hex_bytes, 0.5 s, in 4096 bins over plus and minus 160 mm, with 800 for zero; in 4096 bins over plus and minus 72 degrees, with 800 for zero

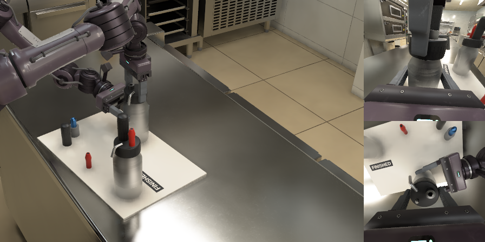R -107 840 1383, 0 100 0, -54 0 84, 71. L -107 914 1383, 77 14 -62, -63 -1 -78, 77. Base. Camera 1890, 2 56 83, 100 -4 0

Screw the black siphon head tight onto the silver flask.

8048066E08048036423F580080080080080080063F800800800
